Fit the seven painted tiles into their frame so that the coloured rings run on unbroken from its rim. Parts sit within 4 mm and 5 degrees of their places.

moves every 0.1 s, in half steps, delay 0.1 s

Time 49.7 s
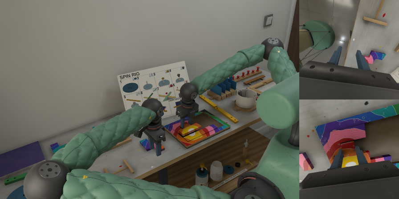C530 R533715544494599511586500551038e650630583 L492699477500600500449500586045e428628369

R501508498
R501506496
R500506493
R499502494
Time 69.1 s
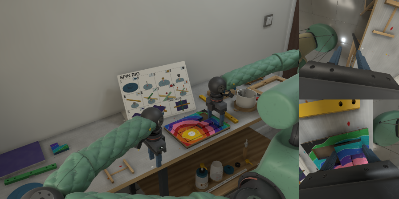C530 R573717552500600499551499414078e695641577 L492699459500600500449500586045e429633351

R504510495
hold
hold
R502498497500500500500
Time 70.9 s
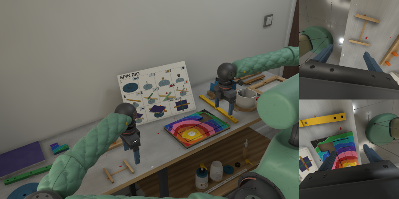C530 R585690541499600500551501414085e708637569 L460699474501600500449501586095e427637353

R549438454 L373500558e492508541
R530460470 L372500560e492508548
R516482485 L371500561e493506557
R506492495 L375500559e493506560
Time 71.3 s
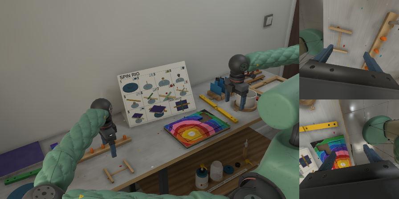C530 R592681534499600500551501414085e714637566 L434699487501600499449501586095e426638361

R502498497 L379500557502500501500e494506565
L374498557e494508572
L376498558e497508579
L376498558e498512590
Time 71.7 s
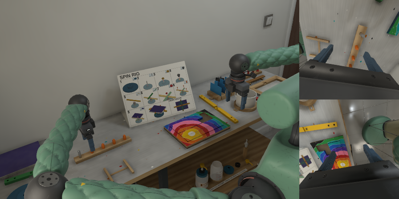C530 R592681534500600500551500414085e714637566 L408700499501600500449501586095e425639373

L375498560e502514596
L376498558e504516607
L379498557
L385498555
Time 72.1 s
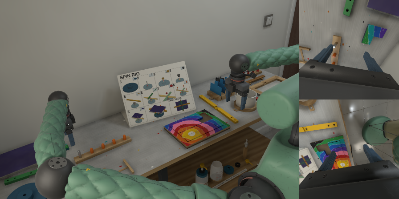C530 R592681534500600500551500414085e714637566 L383700511501600500449501586095e426641391

L401504547
L420514538
L443532527
L467550515
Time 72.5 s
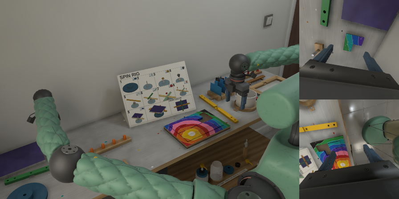C530 R592681534500600500551500414085e714637566 L365703519501600500449501586095e428647408

L485556507
L496548502
L501526498
hold
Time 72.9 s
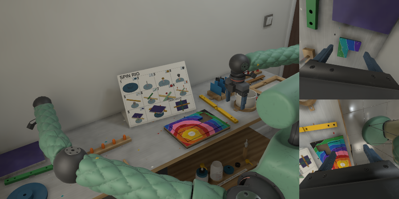C530 R592681534500600500551500414085e714637566 L363713520500600500449500586095e428652410

hold
hold
hold
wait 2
L501498496
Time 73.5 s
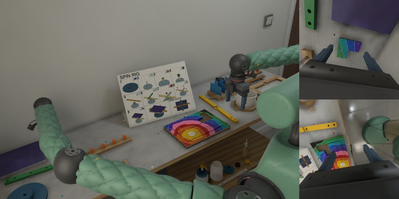C530 R592681534500600500551500414085e714637566 L363713520500600500449500586095e428652410

R498496496 L499498494
hold
hold
hold
hold
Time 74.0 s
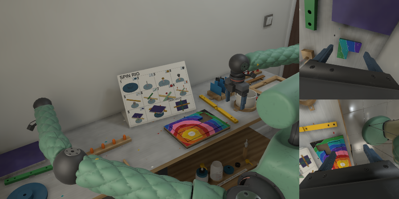C530 R592681534500600500551500414085e714637566 L363713520500600500449500586095e428652410

L501514498
L501530498e504520525
L501538498500498500500
L500530500
L500518497
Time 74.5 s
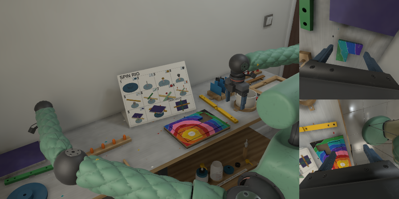C530 R592681534500600500551500414085e714637566 L363719520500600500449500586095e427654411

L501506496
hold
L502498497500500500474
hold
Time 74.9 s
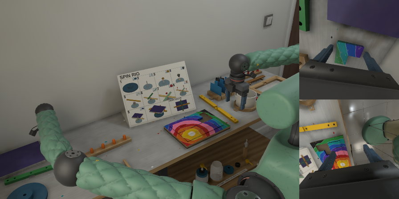C530 R592681534500600500551500414085e714637566 L363721520500600500448500586095e427654410

hold
hold
L500496497
hold
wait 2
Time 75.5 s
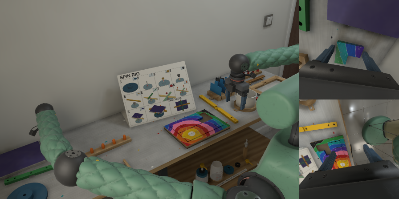C530 R592681534500600500551500414085e714637566 L363721520500600500448500586078e427654410

hold
hold
L501498498500500500490
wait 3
L501476496
L502452497
L514418501
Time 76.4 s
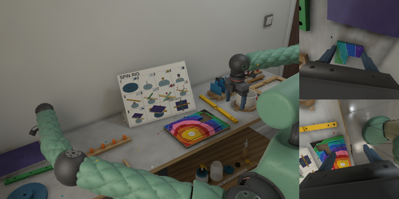C530 R592681534500600500551500414085e714637566 L363719520500600500448500586078e428653410

L536404504500498500500
L574402514500492500500
L606422521500484500500e509454494
L630456526500476500500e506464495
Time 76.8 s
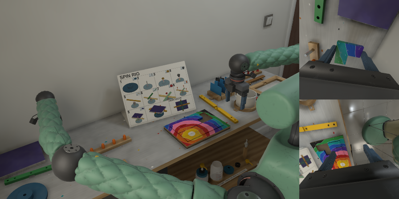C530 R592681534500600500551500414085e714637566 L373701522500600500445500584078e429643407

L639480527501470498500e505476496
L642498527500468497500e505488506
L639500527500468497500e509484514
L642498529501468498500
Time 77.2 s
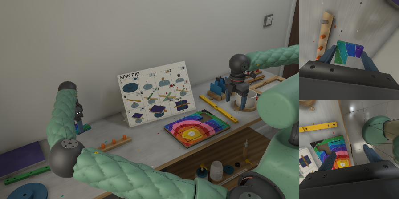C530 R592681534500600500551500414085e713637566 L401697528500600500429500571078e430637404

L645498529501468498500
L642496527500468500500
L642498527500468500500e518480543
L640500528500468497500e523476549
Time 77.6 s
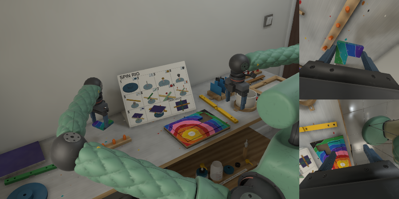C530 R592681534500600500551500414085e713637566 L430697534499600500415499553078e432631408

L642498527500468497500
L640496528501470498500
L640496528500470500500
L639498527500468500500e535478568
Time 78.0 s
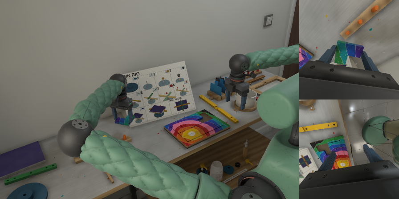C530 R592681534500600500551500414085e713636566 L459698541500600500406500533078e438626418

L639496527501468498500e541474572
L639496527501468498500
L642498527501468498500
L639496527500468500500
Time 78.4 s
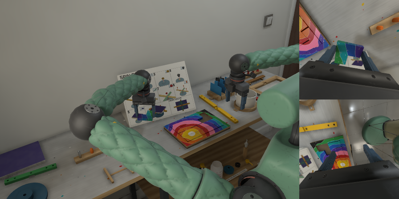C530 R592681534500600500551500414085e713636566 L488698547500600500401500510078e446619431

L639496527500468500500e561478582
L642496527500468500500e569474582
L642496527501470498500e573478583
L639496527501470498500
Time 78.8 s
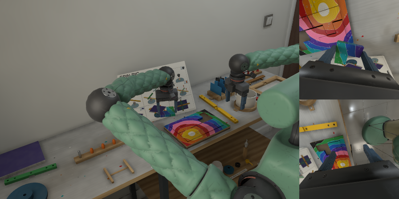C530 R592681534500600500551500414085e713636566 L516698553499600500401499488078e460612446

L639496527501468498500
L634496526500468500500
L627498523500468500500
L609510520501470498500
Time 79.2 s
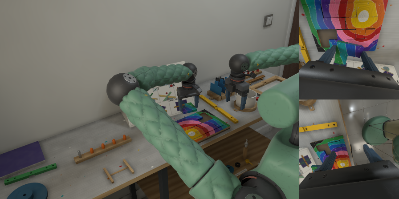C530 R592681534500600500551500414085e713636566 L545698559500600499406500466078e477608461

L585526515501474498500e566502556
L555546510500480500500e547516547
L534558505502486501500
L514564501
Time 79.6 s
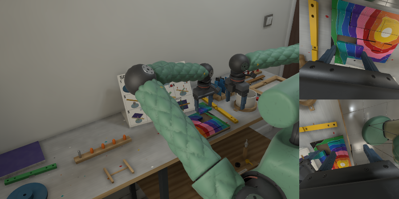C530 R592681534500600500551500414085e712636566 L561704563500600499413500450078e486609469

L504554498
L500528497
hold
hold
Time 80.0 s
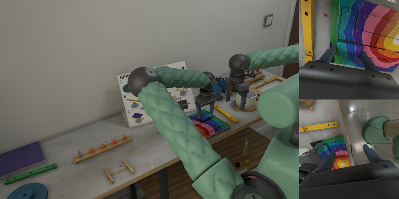C530 R592681534500600500551500414085e712636566 L562714563500600500414500449078e487612472

hold
hold
hold
hold
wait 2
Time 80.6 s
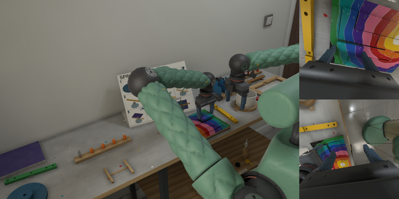C530 R592681534500600500551500414085e712636566 L562714563500600500414500449078e487612472

L498496499
hold
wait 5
L501498496
L502500497
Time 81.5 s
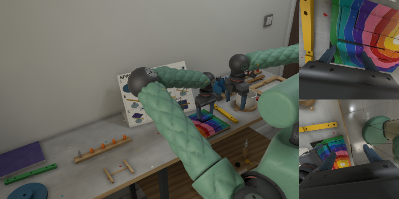C530 R592681534500600500551500414085e712636566 L562714563500600500414500449078e487612472

L502504497
L500506497
L500508497
L500508497
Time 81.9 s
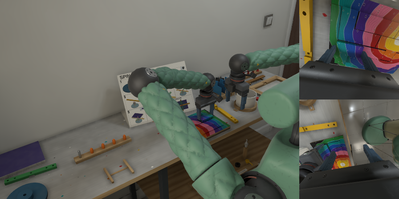C530 R592681534500600500551500414085e712636566 L562716563500600500414500449078e487613472

L501508498
L501506498
L501502498
hold
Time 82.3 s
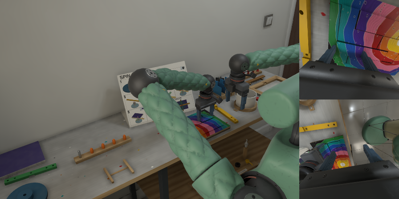C530 R592681534500600500551500414085e712636566 L562718563500600500414500449078e487614473

hold
L500498497500500500510
L500498497500500500508
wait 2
L501492498
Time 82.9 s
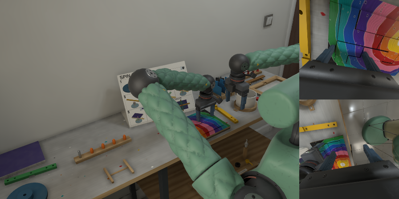C530 R592681534500600500551500414085e712636566 L562718563500600500414500449086e487614473

L500474497
L500454497
L500434497
L501428496
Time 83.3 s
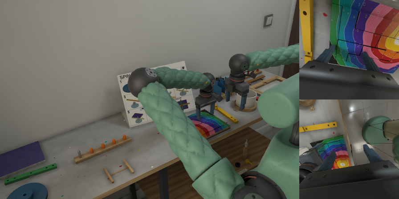C530 R592681534500600500551500414085e712636566 L562712563500600500414500449086e487611471

L500440497
L498456499
L498470499
L500476497
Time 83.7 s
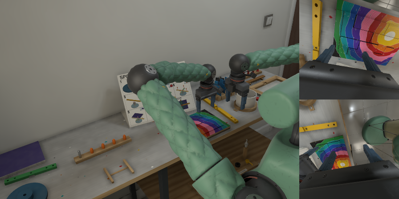C530 R592681534500600500551500414085e712636566 L562701563500600500414500449086e487607468

L501482496
L501486496
hold
hold
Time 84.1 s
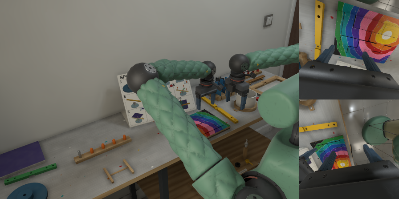C530 R592681534500600500551500414085e712636566 L562698563500600500414500449086e487606467

hold
hold
hold
hold
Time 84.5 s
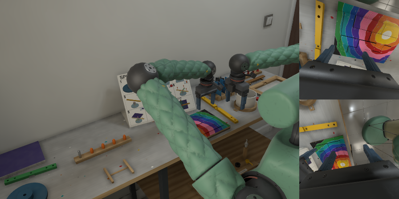C530 R592681534500600500551500414085e712636566 L562699563500600500414500449086e487606468

hold
hold
hold
hold
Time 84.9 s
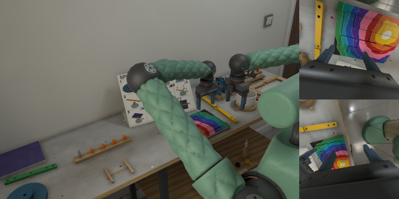C530 R592681534500600500551500414085e712636566 L562699563500600500414500449086e487606468

done
